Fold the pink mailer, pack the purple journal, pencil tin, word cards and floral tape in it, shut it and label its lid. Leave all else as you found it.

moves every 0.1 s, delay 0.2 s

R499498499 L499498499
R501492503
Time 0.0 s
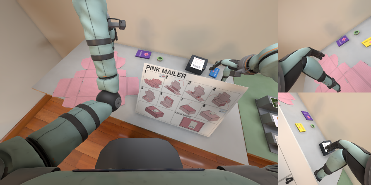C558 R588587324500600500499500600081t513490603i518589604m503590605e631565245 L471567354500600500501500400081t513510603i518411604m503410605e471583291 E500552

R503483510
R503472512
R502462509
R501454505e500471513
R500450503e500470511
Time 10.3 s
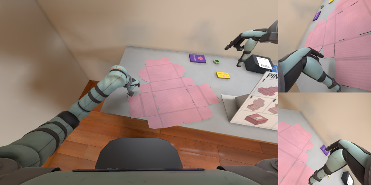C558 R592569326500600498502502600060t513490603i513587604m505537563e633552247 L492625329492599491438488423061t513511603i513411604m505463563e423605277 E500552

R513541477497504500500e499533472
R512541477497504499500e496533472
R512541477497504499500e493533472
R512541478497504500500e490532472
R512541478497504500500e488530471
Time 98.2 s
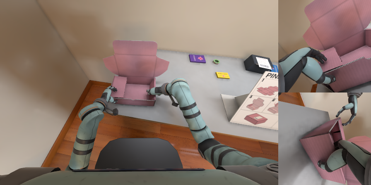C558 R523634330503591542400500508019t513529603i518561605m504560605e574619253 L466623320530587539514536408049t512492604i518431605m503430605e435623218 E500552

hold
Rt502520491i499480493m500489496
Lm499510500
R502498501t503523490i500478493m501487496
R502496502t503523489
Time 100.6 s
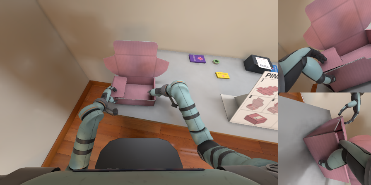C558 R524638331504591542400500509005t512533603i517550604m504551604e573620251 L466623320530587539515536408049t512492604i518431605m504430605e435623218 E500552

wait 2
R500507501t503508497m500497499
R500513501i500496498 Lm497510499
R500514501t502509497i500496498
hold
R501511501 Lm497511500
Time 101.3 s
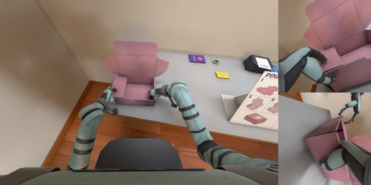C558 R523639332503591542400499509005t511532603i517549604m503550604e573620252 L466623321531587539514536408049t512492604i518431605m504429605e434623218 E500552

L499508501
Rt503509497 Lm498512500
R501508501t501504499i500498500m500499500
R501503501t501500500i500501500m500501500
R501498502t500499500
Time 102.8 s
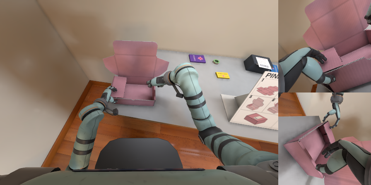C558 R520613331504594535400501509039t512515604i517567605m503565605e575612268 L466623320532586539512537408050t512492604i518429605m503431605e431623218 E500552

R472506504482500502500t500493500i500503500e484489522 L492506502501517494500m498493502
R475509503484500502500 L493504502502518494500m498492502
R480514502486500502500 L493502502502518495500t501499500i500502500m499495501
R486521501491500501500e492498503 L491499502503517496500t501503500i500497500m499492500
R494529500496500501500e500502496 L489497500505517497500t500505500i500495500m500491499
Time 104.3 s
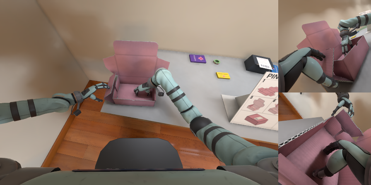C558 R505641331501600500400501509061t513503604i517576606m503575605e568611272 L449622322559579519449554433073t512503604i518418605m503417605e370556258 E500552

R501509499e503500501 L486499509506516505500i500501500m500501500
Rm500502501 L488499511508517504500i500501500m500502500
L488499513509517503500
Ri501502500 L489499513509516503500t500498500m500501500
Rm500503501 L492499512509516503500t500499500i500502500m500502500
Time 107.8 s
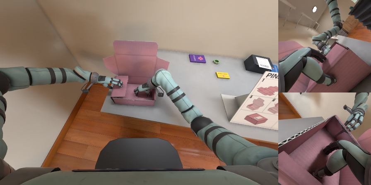C558 R505641332499600501400499509060t513503605i518576605m504575605e568611273 L467624335549587505413548507048t513489604i517430605m503428605e392551291 E500552

L507508499508498516500t501497500i500498500
L506510499508498515500t500504500i500495500m500499500
Rt501504500m499512501 L505512498510498514500t500504500i500494500
Rm499512501 L502512498511499513500t501503500
L499512499512499513500t501499500i500499500m500501500
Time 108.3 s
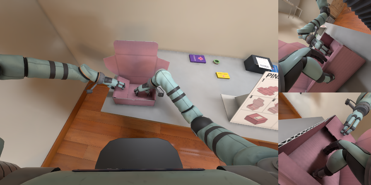C558 R505641332500600501400500509060t513503605i518576605m503575605e568611274 L468629335520596520402519507045t512489604i517433605m503431605e397542295 E500552

L497512499512499513500t501494500i500503500
L495511499512500512500t500491500i500506500m500502500
Rt501502500 L497508500509500507500
L499503500t500494500i500505500m500503500
Rt501501500 L499501500500500501500t500495499i500505499m500503500
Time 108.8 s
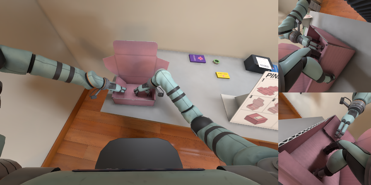C558 R505641332500600501400500509060t513504604i518576605m504576605e568610273 L466635335498591541400495507040t513485604i517433605m503432605e402537299 E500552

Lm500503500
Rm499511502 Lt501496499i500505499m500503500
Lt501495500i500505500
L498500501500500498500t501494499i500506500m500502500
Rt500501501 L496501501500500497500t501492499i500507500m500503500
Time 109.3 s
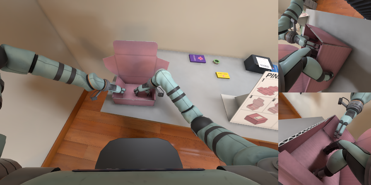C558 R505641332499600501400499509060t513504604i518576605m504576605e568611273 L466635335497590542400493507033t512482604i517436605m503436605e403537299 E500552

L494502502500500496500t501491498i500507499m500503500
L493502502500500495500t501491498i500508498m500504499
Rt501500500m498511501 L495501502t501491498i500509498m500504499
Li500511498m500504500
Lt501493498i499513497m500504499
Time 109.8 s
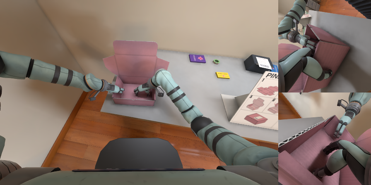C558 R505641332499600501400499509060t513504605i518576605m504576606e568611273 L464636335503591542400500507023t513474603i518439605m503440604e397542296 E500552

Lt501492498i499514497m500505499
Rt501499500 Lt501490498
Lt501489497i500514496
Rm499511501 Lt502488496i500515496m500505498
L497500501t502487496m500506498
Rt501498500 L495499502i499516495
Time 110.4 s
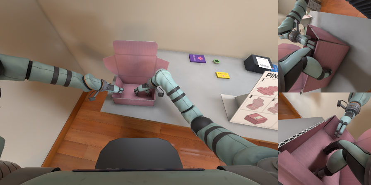C558 R505641332499600501400499509060t513504605i518576605m503576605e568611274 L464636335503590543400500507021t513474603i518440605m503441605e397542296 E500552

L495499502499500500500t502486495i499517495
hold
Lt502485495i499519495m500507498
Rt501496500 Lt502484494i499519494
Li499520494m501508498
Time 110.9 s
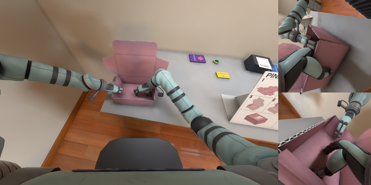C558 R505641332499600501400499509059t513505605i518576605m503577605e568611273 L463636335503591542400500508019t513472603i518440605m503441604e396542295 E500552

Rm499509501 Lt502481492i499522493m501510497
Lt502480492
Rt501495499m499509500 Lt502479491i499521492m500509497
Lt502478490m500508497
Rt501495500 L500501500t502480492i500517494m500507498
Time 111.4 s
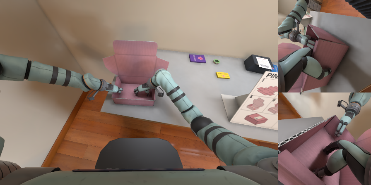C558 R505641332499600501400499509060t513504604i518576605m503576605e568611273 L463636335503591542400500507009t513469602i517448604m504447603e396542295 E500552

Rm499510501 L501505500t503480491i501514494
L501509500t503480491
L501513500t504476488i499516492m500506498
Rm500507501 L501514500t504474486
Lt505473485i499516493
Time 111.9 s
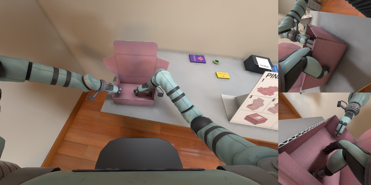C558 R505641332500600501400500509061t512503605i518576605m502578605e568611274 L463638336503590542400500507004t512467602i518452603m504451603e396544296 E500552

Rt501497500m501505501 Li501517493m500506498
Rt501504500i500496500m501499500 L501511501t507472484i501517492
Rt501510500i500493500m501496500 Lt507471483i501518491m500507497
Rt501513500i500491500m501495500 L501509501t504483492i501510496m500504498
Ri500492500 L500504502t500498500i499501500m500501500
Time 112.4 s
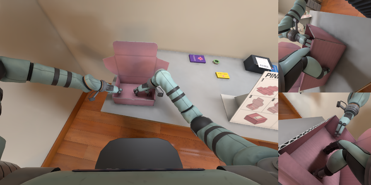C558 R505641332500600501400500509062t512503605i518575605m502578605e568611274 L463638336503591542400500507003t510467602i516452603m503451603e397544296 E500552

Rt501510500i500494500 L500499502t500501500i500499500m500499500
Rt501508500i500496500 L500494503t500501500i500499500m500498500
R502500500t501507501i500497501m500498501 L500484503t500501500i500498500m500498500
R502482500t501503501i500500501m500500501 L500470501t500502500i500498500m500497500
R501463499t500496500i500504501m500502501 L500460499t500511501i500490501m501491501
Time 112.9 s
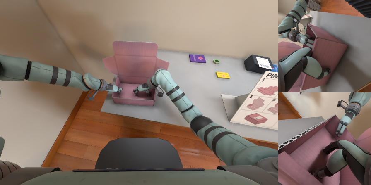C558 R505641331500600500400500509056t513506605i518573605m503576605e569610273 L463634336503591542400500507009t511469602i516449604m503448603e397540294 E500552

R500454498t500492499i500506500m500503500 L501457497t501514501i501488501m500490501
R501454497m500503500e505485517 L498460496501500500500t502509501i502492501m500495501
R504457498e506485516 L490465495501500499500t502510501i502491501m500493501
R511462499500502500500e512485513 L481471493501501498500t501512501i501488501m500489501
R522469498499505500500e521488505 L471477490503502498500t500516501i500483501m500484501
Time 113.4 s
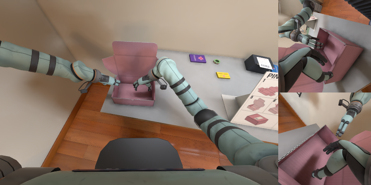C558 R505619331501600501400501509066t513500604i518578606m503579605e572603281 L460614335504590543400501507032t512482604i517437605m503439604e394522288 E500552

R534476496499508500500e529491498 L465481487504502498500t500518500i500482500m500482500
R541480494500509500500e534494492 L463482486503502497500t500518499i500482498m500482500
R545482494500510500500e535493489 L462483486503502497500t501519496i500483494m500482497
R547483494499510500500e535492486 L461483486504502497500t501518494i500483491m500482494
R547483495499510500500 L461483486504502497500t498513494i500489493m500487494
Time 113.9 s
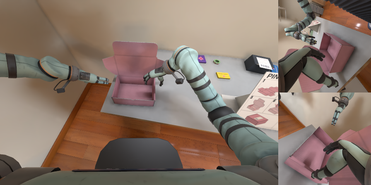C558 R524606329501600501403500524066t513500604i518578606m503579605e589598279 L442603328510587548401506511081t512508604i517410604m503413605e378520268 E500552

R546484495500510500500 L460483487504502497500t498508496i500495497
R546484494500510500500 L460483487504501497500t500503498
R546483494500510500500e530488482 L460483486503501497500
R546483494500510500500e526488481 L468486489503502498500
R546483495499510500500e525486481 L484493495
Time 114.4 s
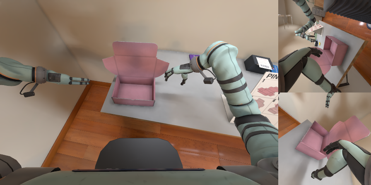C558 R549596326500600501409500542066t513500604i518578606m503579605e608592270 L420594321517582554402511514081t512520598i517400598m503400599e369523243 E500552

R546483495499510499500e523484480
R547483495500510499500e522485479
R547483495500510500500e520485479
R546483494500510500500e518485480
R536485495500508499500e513487485 L500498498
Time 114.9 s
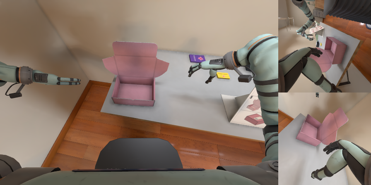C558 R574587324500600500419500558066t513500604i518578606m503579605e620584257 L416592320518581555402512516081t513521598i517400598m503400599e369523240 E500552

R518492497
hold
hold
hold
hold
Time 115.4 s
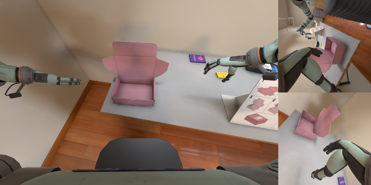C558 R584584323501600500423500564066t513500604i518578606m503579605e624581254 L416592320518581555402511516081t513521598i517400598m503400599e369523240 E500552

R500499498
R501500497 L500498498
L500498498
hold
hold
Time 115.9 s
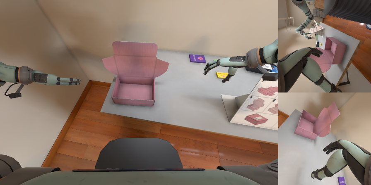C558 R584584322501600500423500564066t513500604i518578606m503579605e624581253 L416592320518581555402511516081t513521598i517400598m503400599e369523240 E500552

hold
L500497501501499500500
R500498498 L502493509503497500500
L504486520506494499500
L506478531509490498500
L508469541512487496500e502499514
L509461548514484495500e502501516
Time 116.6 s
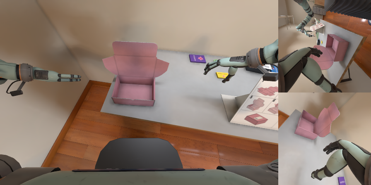C558 R584584322501600500423500564066t513500604i518578606m503579605e624581253 L417588327515577561401512510081t513521598i517400598m503400599e369523243 E500552

L509454552515480492500e503502519
L510448553515477489500e504503522
L509443551514474486500
L506441546512471483500
L502444538508470480500e505511524
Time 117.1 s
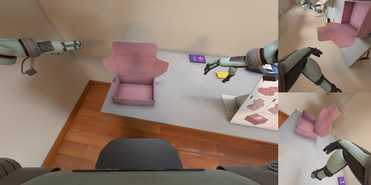C558 R584584322501600500423500564066t513500604i518578606m503579605e624581253 L421565356499559581406527479081t513521598i517400598m503400599e371523254 E500552

L497451529504470477500e505518525
L491462520499469475500e505520524
L486473510494470475500e505521522
Re499500502 L485484499489473476500e505523519
R500499499 L484494490486476476500e505527517
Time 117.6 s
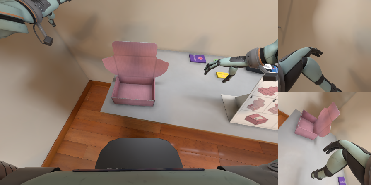C558 R584584322501600500423500564066t513500604i518578606m503579605e624581253 L419540373476560576449559438081t513521598i517400598m503400599e374531266 E500552

L483502484483480478500e504526513
L483507479481484481500e504527511
L484509475481488484500e504526509
L485510474482491487500e504523507
L486509475484493489500e503521504
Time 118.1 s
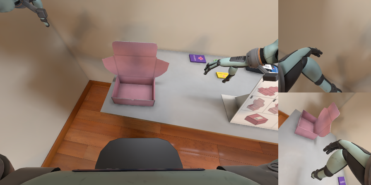C558 R584584322501600500423500564066t513500604i518578606m503579605e624581253 L410541363485590541503542409081t513521598i517400598m503400599e375544271 E500552

L487508477487496491500e503518503
L489506481489498494500e503515503
L491504485492499496500e502511502
L494502490495499498500e501506501
Le501502501
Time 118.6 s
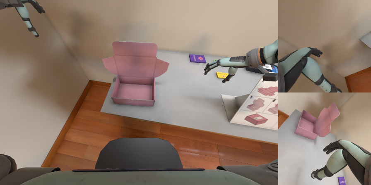C558 R584584322501600500423500564066t513500604i518578606m503579605e624581253 L405546353496598520513521403081t513521598i517400598m503400599e376553272 E500552

hold
hold
hold
hold
B500495495
B499485483
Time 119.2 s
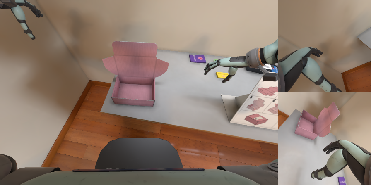C558 R584584322501600500423500564066t513500604i518578606m503579605e624581253 L404547351497598517514517403081t513521598i517400598m503400599e376554272 E500552

L503498499500500500500 B498472468
B497459455
B497449445
B496442437
B495439433
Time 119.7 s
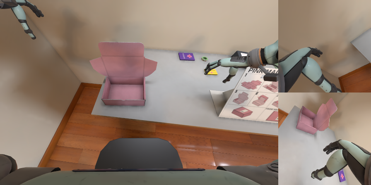C558 R586584322501600500423501564066t513500604i518578606m503579605e630581249 L405547351498599517514517403081t513521598i517400598m503400599e383553275 E500552

B494440433
R497497496500500500500 B495444438
R497497497 L497498496 B496451445
B497461456
B498472469
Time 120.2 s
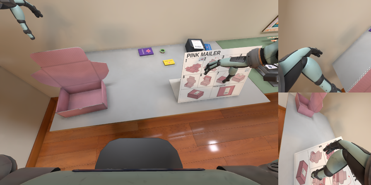C558 R584584322500600500423500564066t513500604i518578606m503579605e626581250 L403546351497598517515517403081t513521598i517400598m503400599e378554274 E500552

B499486484
B502493491
B508489486
B515478472
B521467458
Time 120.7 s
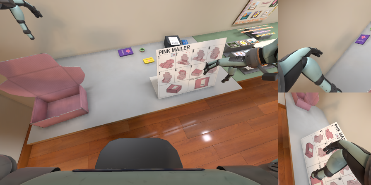C558 R583584322501600500423500564066t513500604i518578606m503579605e625581254 L403547351498598517515518403081t513521598i517400598m503400599e378554275 E500552

B525458447
B529451439
B531448435
B531448435
B529451438
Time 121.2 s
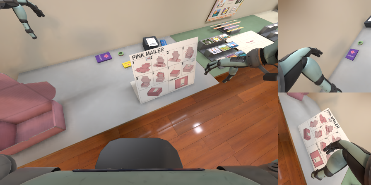C558 R585585322500600500423500564066t513500604i518578606m503579605e627581251 L404547351497599517514517403081t513521598i517400598m503400599e381553277 E500552

B526456444
B522463454
B516473466
B510484480
hold
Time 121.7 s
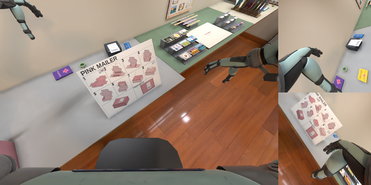C559 R584584321500600500423500564066t513500604i518578606m503579605e624581251 L404546350497599517514517403081t513521598i517400598m503400599e376553272 E500552

hold
hold
hold
hold
hold
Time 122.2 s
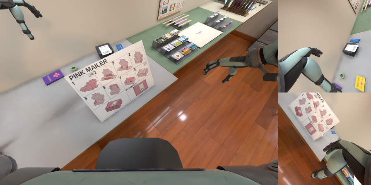C558 R584584322501600500423501564066t513500604i518578606m503579605e625581253 L404547351498598517515518403081t513521598i517400598m503400599e378554273 E500552

hold
hold
hold
hold
E505499
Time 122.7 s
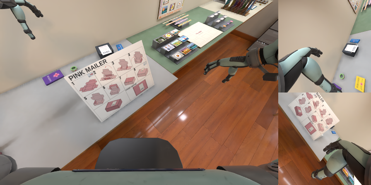C558 R584584322500600500423500564066t513500604i518578606m503579605e624581253 L404546351497598517515517403081t513521598i517400598m503400599e376554272 E500552

E523494
E552486
E585478
E614470
E635465
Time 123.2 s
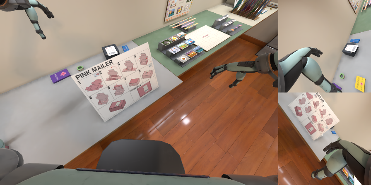C556 R595585310500600500432500573066t513500604i518578606m503579605e626581236 L420547362500598517502517402081t513521598i517400598m503400599e383554287 E507550

E645462
E642463
E627467
E601474
E566483
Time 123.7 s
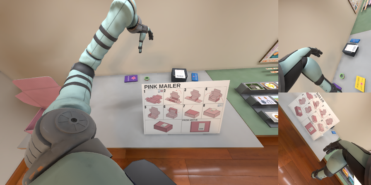C543 R624590223500600500498500600066t513500604i518578606m503579605e598586148 L528552378511598513436517425081t513521598i517400598m503400599e451559347 E549539

hold
hold
hold
hold
hold
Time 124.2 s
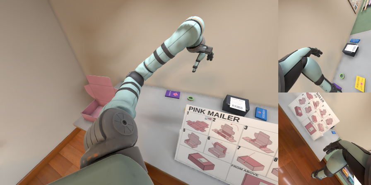C537 R617592186500600500527500596066t513500604i518578606m503579605e570589122 L571554363515598509417517447081t513521598i517400598m503400599e488561356 E566534

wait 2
R499502500e500494494 L499501500e497497501
R500508500e498484483 L500509500e489492504
R500517499e497483478 L500517500e486494505
R500523499500500501500e497488481 L500523500500500500500e487500505
R500527500e497493486 L500527500e488503504
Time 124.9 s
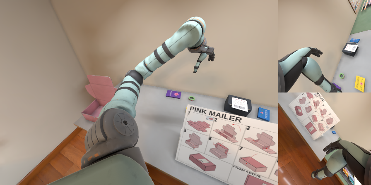C537 R616592185500600499528501596066t513500604i518578606m503579605e568581115 L570555362514599509417517447081t513521598i517400598m503400599e483557357 E566534

R500521500e498498491 L500521500499500500500e492505503
R498516499e499502494 L498516500e496507502
R498514499e500504495 L498514500e497508502
R499517499e501506496 L498517499e497509502
R499519500e501507497 L499518499e496509501
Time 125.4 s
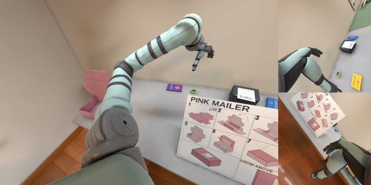C538 R610593183499600499527501596066t513500604i518578606m503579605e561568107 L564556360514599509417516447081t513521598i517400598m503400599e471547355 E566534

R499517500e500507497 L498516500e496508500
R498511499500500499500e500507498 L497510499e497507500
Re500505498 L496502498501500499500e498504499
R497498499
hold
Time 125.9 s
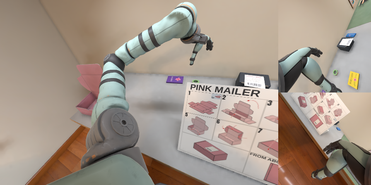C539 R603588180500600499527501596066t513500604i518578606m503579605e554558102 L556551356514599509417517447081t513521598i517400598m503400599e460537351 E566534

hold
hold
L503500501
L520501508
L538503514499500500500
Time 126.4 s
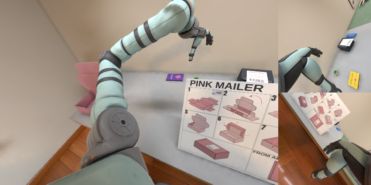C539 R602586180500600499527501596066t513500604i518578606m503579605e553557102 L555549356515598510417518447081t513521598i517400598m503400599e461536351 E566534

L548505516
L549505517
L547505518501500500500
L545506519501499500500
L544510522500499500500
